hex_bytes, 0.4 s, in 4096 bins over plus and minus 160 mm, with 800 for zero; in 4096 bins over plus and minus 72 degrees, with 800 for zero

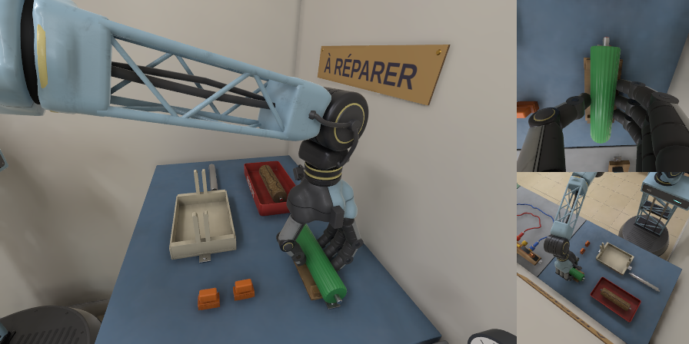R 122 363 346, 7 100 2, 97 -7 22, 38, tips 0 -32 175, 30 30 178, 0 30 178, -30 30 177. Camera 405, 1 46 89, 100 -2 0

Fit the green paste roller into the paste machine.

82E7E7645800800800DA880083D7E18007D47F28007CE7F18007D87F9
